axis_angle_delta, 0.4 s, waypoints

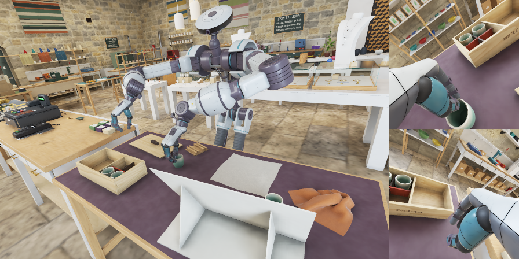R 752 -210 1014, 0 -1 -100, 94 -34 0, 24, tips 21 36 153, 29 80 154, 6 80 154. L 708 161 906, 0 -1 -100, -100 -9 0, 0, tips 21 -48 153, 30 -64 154, 6 -65 153. Base. Camera 1232 878 1421, -64 -66 -39, -68 73 -11

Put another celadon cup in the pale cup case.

right position: 0.0 0.0 0.0; gripper: 2.4; thumb: 0.0 0.0 0.0; index: 0.0 0.0 0.0; middle: 0.0 -0.1 0.0
left position: 1.0 -0.6 4.0; gripper: 0.0; thumb: 0.3 -2.5 -1.1; index: -0.1 1.7 -0.8; middle: 0.0 0.7 -0.3
base: 0.0 0.0 0.0
